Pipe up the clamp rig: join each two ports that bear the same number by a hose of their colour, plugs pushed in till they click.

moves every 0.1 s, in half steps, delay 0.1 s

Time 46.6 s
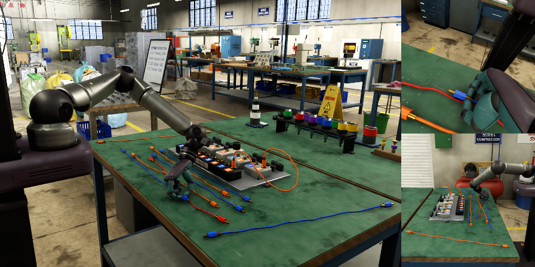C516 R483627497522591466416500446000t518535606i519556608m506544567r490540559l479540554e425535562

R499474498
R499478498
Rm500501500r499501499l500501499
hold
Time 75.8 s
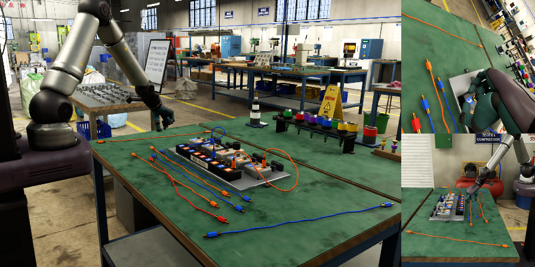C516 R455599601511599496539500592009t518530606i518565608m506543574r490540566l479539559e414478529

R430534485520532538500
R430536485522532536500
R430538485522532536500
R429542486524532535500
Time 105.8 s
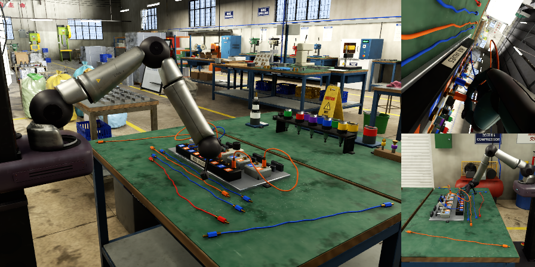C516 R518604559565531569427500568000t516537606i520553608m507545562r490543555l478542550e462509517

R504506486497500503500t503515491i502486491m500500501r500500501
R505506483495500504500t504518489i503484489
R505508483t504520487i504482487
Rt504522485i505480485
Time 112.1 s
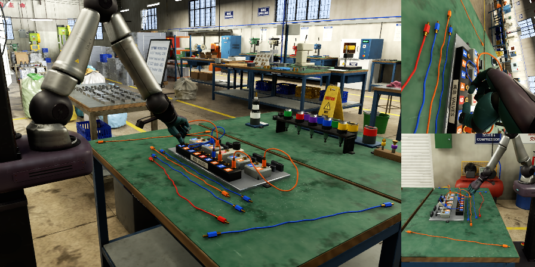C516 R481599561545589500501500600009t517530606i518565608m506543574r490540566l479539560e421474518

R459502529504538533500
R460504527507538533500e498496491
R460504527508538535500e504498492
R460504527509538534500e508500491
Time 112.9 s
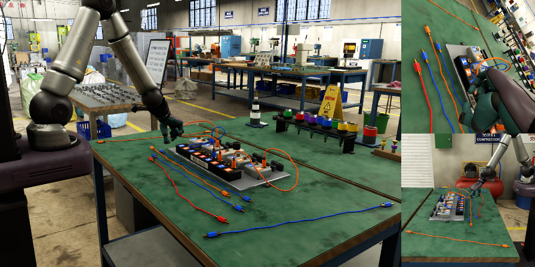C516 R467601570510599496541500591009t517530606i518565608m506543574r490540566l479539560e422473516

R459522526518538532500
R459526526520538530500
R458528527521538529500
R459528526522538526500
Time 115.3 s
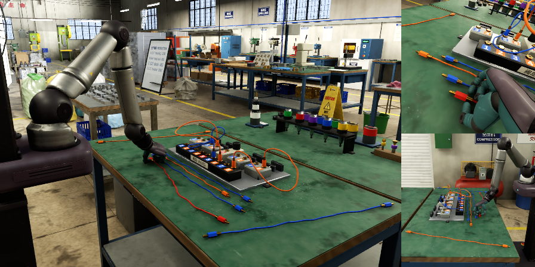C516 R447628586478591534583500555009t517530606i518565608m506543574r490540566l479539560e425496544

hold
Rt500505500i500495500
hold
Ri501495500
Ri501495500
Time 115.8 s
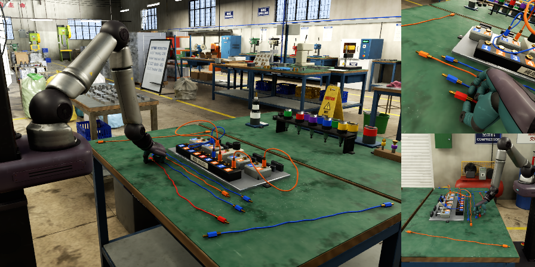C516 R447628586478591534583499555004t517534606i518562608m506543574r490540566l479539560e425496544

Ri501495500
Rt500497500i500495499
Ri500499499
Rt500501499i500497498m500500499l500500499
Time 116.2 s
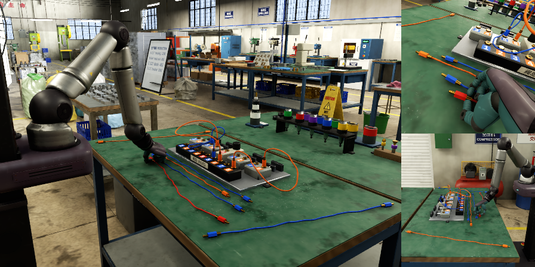C516 R447628586478591534583499555001t517534606i519558608m506543574r490540566l479539560e425496544

Rt501504498i501496498m500500497r500500497l500500497
Rt500504499l501500497
Rm500500497r500500497
Rt500503499m500500497r500500497l501501497
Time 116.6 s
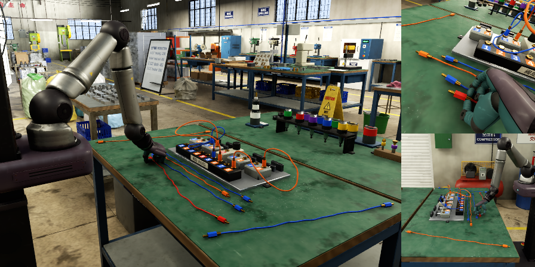C516 R447629586478592534583500555000t518534606i519556607m506543571r490540563l479539557e425496544

Rm500500497
Rt500504499m500500497r500500497l500500498
Ri500496499m500500497l500500498
hold
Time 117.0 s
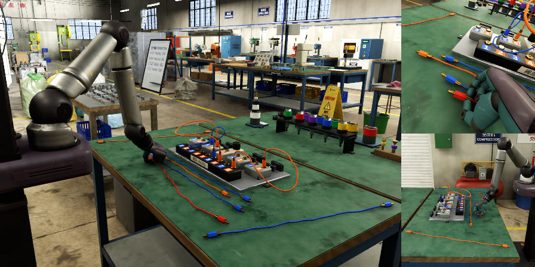C516 R447629586478592534583500555000t518535606i519556607m506543568r490540560l479540554e425496544

Rm500501498r500501498l500501499
hold
hold
R499494496m500500499r499502499l500501499
R499486496
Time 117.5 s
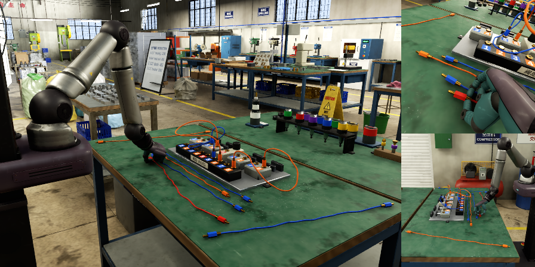C516 R447628586478592534583500555000t517535606i519556608m506544565r490541558l479541553e424496544

R499480496
R499476498
R499474498
R500474500
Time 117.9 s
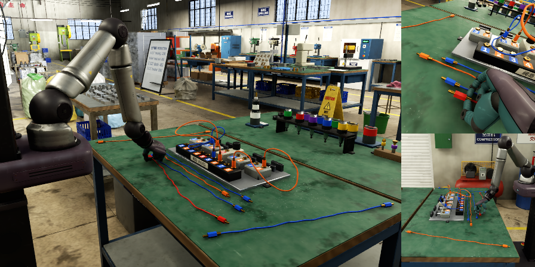C516 R446625586478592534583500555000t517535606i519555608m506544564r490542557l478541552e424493542

hold
R500488497
hold
hold
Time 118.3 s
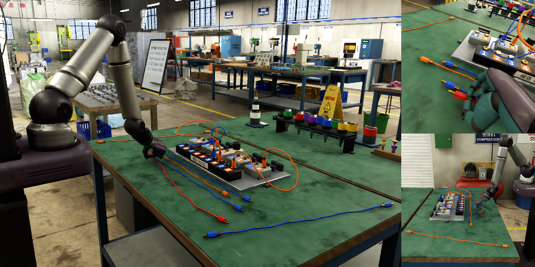C516 R446623586478592534583500555000t517535606i519555608m506544564r490542557l478541552e423491541

hold
R505490496495494497500t501507497i501494497m500500501l500500501
R512482495485488491500t502515492i503487492r500500501
R519472495479480484500t503522485i505480485
R523466494472474479500t503524483i505479484m500501499r500500499l501500499
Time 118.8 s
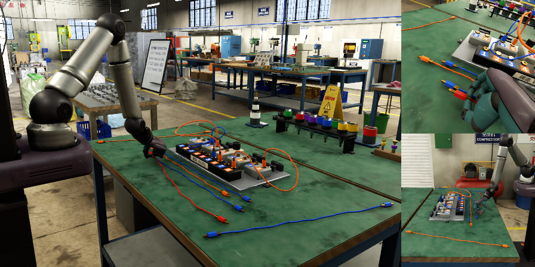C516 R447622586479593529582500558000t518536606i519554607m506544565r490542558l478541553e421489539

R525464493471470474500t503520487i504482487m500501498r500501498
R529460492469468471500t502516491i503485491m500500497l500501498
R526460491470468470500t501512494i502489494m500501497r500501498l500501498
R528460490472468469500t502511494m500501499
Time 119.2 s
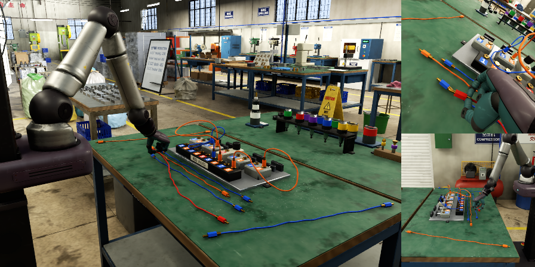C516 R452617584489599512571500570000t517537606i519554607m506545563r490543556l478542551e415484537

R528460493473468467500t502512494
R528460493474468465500
R526460491475470463500
R526462491476470465500
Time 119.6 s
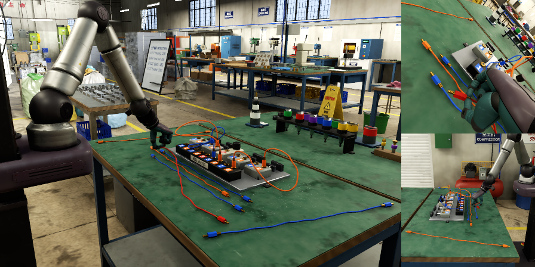C516 R457611583505600496558500581000t517537606i520554608m506546562r490543555l478542550e406481537

R526462491478470464500
R526460491480468462500
R526460491481468461500
R526462491484468461500
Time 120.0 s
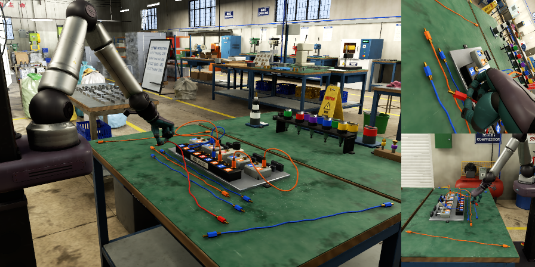C516 R462605581526596487544500590000t517537606i520554608m506546562r490543555l478542550e397481538

R528464490486468460500
R532466489487468459500e426530530
R537468485489468458500
R543470486491470458500
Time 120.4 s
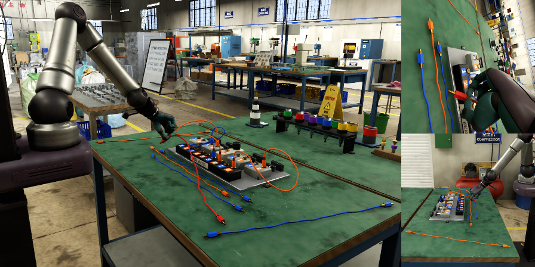C516 R467600580547587486528500596000t517537606i520554608m506546562r490543555l478542550e386484542

R549476484493470457500
R554480481494470458500
R559482480496468457500
R560482479497468456500
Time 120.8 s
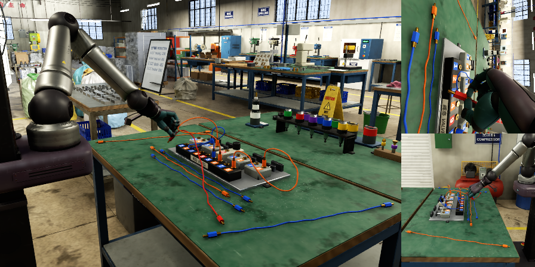C516 R476596578567574492512500599000t517537606i520554608m506546562r490543555l478542550e380493549

R562484478500468456500
R562484478501468458500
R562484478503468456500
R565486478504468458500
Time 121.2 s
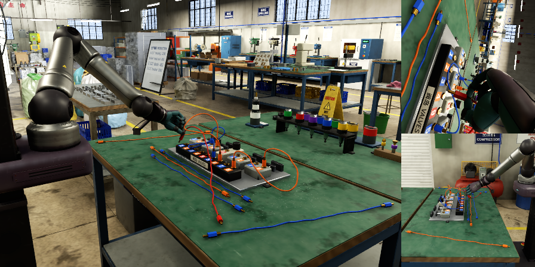C516 R486593576582556505494500600000t517537606i520554608m506546562r490543555l478542550e383505558

R572496480507470458500
R581508485508470460500i502488493m500499501l500499501
R580530494506478469500
R577546502505486481500i502488493e586596526
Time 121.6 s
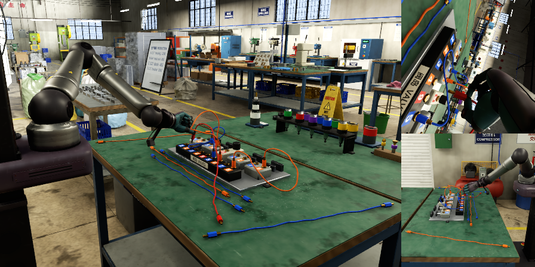C516 R498592574591537520478500598000t517537606i519554608m506545562r490543555l478542551e395520565

R558546504t502512493
R541538505
R527526504
R520520502
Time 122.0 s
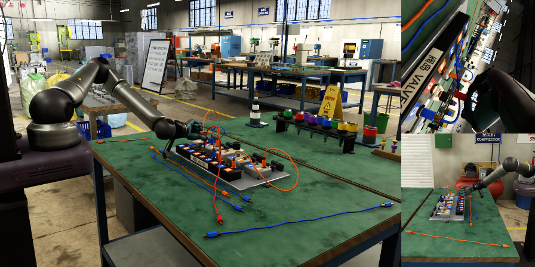C516 R507598575592531525474500597000t517537606i519554608m506545563r490543555l478542551e403530567

hold
hold
hold
hold
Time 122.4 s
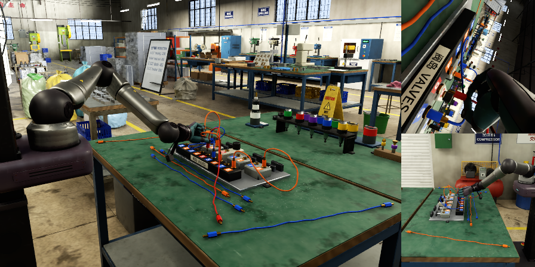C516 R509600576592531525474500597000t517537606i519554608m506545563r490543555l478542551e405531567

hold
hold
hold
hold
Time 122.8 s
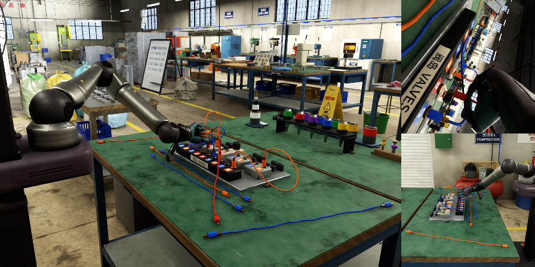C516 R509600576592531525474500597000t517537606i519554608m506545563r490543555l478542551e405531567

R502506496
R502512493
R502516493
R501516494
R500514497
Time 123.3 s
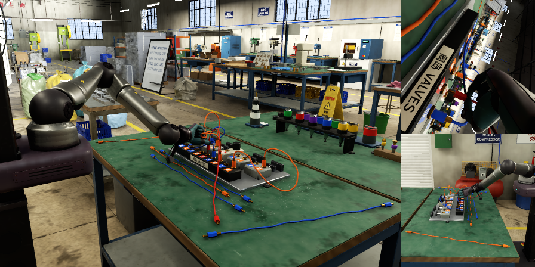C516 R509602575592531525474500597000t517537606i519554608m506545563r490543555l478542551e406533567

R500512497
R499508496
R496506493500500503500
R494504489
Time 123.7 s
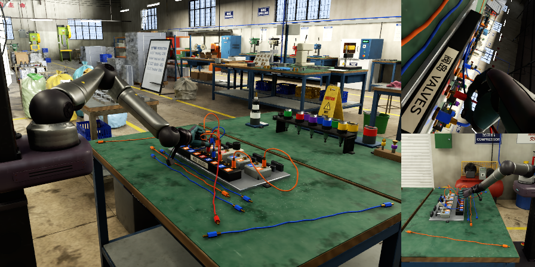C516 R509604575592531525474500597000t517537606i519554608m506545563r490543555l478542551e407534567

R494506489498500504500t502513492i502487492
R494506487498500504500t503516490i503485490
R494508487498500504500t503518489i503483488
Rt503521487i504481486
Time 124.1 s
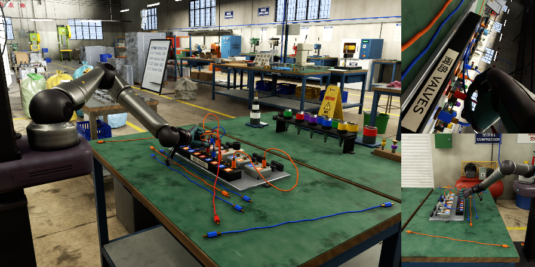C516 R508605574591533524474500597000t517537606i519554608m506545563r490543555l478542551e407533567

Rt504523485i505479484
Rt504525482i505476481
Ri506476481
hold
Ri506476480
Rt504525480i506475479
R498506494t505526479i507474478
R496512493
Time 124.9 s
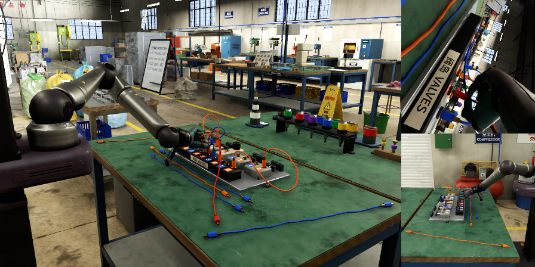C516 R508605573591534524474500597000t517538607i519555609m506545563r490543555l478542551e407533567

R497516490
R497520490
R497524490
R497526490
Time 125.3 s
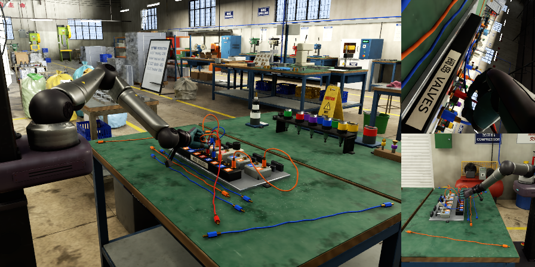C516 R508606573591533525474499597000t517539606i519555609m506545563r490543555l478542551e408534567

R497528490
R497524490
R497526490
R498528488
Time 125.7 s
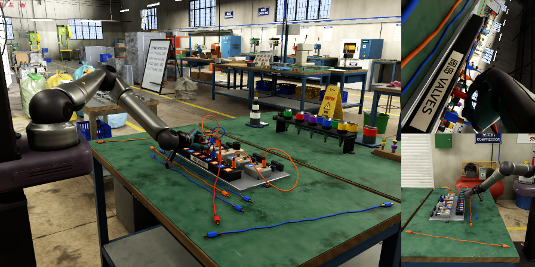C516 R508607573591533525474499597000t517539606i519555609m506545563r490543555l478542551e408535567

R500528490
R499528493
hold
hold
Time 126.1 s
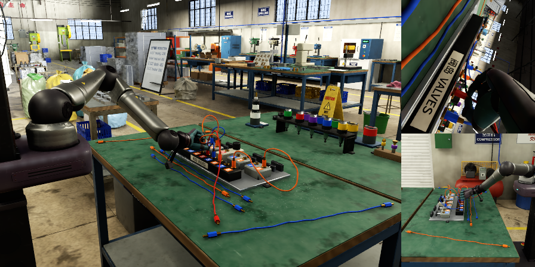C516 R508607573591533525474499597000t517539606i518556609m506545563r490543555l478542551e408535567

hold
R498520494t504523483i506475481m500500501r500500501
R497512497t503512492i503487491m500498503r500497503l501498502
R496506498t501497499i500502498m500498508r500497506l501499504
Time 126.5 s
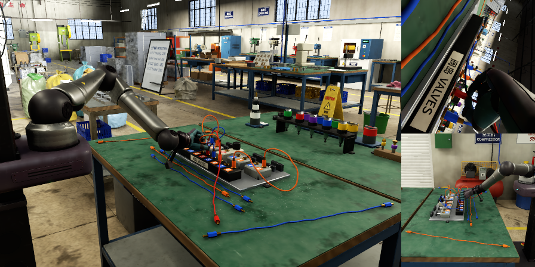C516 R508607573591533525474499597000t517539606i519555609m506544564r490542556l478541551e408535567

R497500500t501490501i499509499m500499509r500498509l501499505
R497498500t501489502i499509499l500499504
Rt501490502i499509500m500501504l500500502
Rt500497500i500503501r500500502l500500502
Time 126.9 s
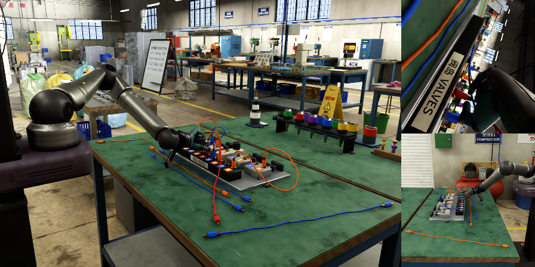C516 R508607573591534524474500597010t518529607i518565607m506543573r490540565l478539557e407534567

Rt500501499i500500501
Ri500498500l500500502
R499498498
Ri500499500l501500501
hold
R491494495l501499501e487502503
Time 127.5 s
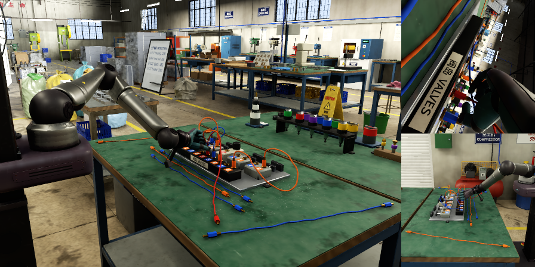C516 R508607573591534524474500597009t518530606i518565608m506544574r490540566l479540559e407534567

R473488489
R455476486
R442466483
R436452472500496503500
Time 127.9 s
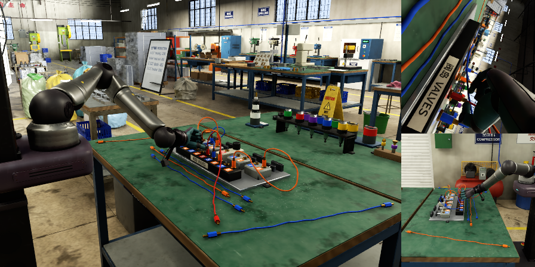C516 R502604572591534524474500597009t518530606i518565608m506544574r490540566l479539560e402532568

R432440458498492510500
R443440440494484518500
R466458424492476528500
R493478415488470533500
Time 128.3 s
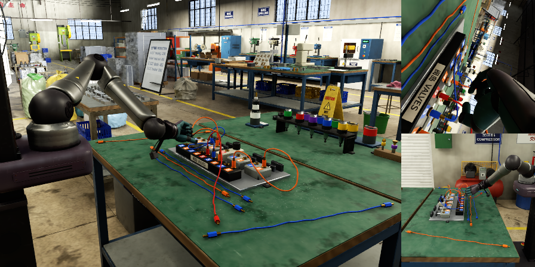C516 R493596565586541529468500595009t518530606i518565608m506544574r490540566l479539560e400523566

R510494411485468538500e608502481
R519500410482466538500
R519504410480466539500e621502465
R521506408478466539500e623478448
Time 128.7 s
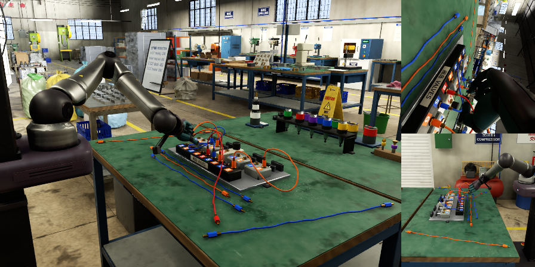C516 R494596553571559539452500587009t518530606i518565608m506544574r490540566l479539560e417523562

R521504408476466537500e619462437
R522502410474466534500e610452426
R522502410474466532500e600456423
R520504411473466533500e590460421
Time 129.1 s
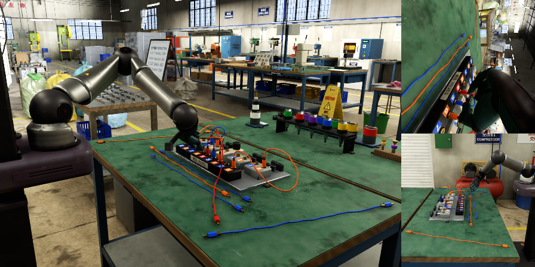C516 R497598540551576541437500577009t518530606i518565608m506544574r490540566l479539560e434517552

R520504411471466531500e583466422
R520504411470466530500e573468422
R520504411467466527500e566476426
R522504413466466525500e558480429
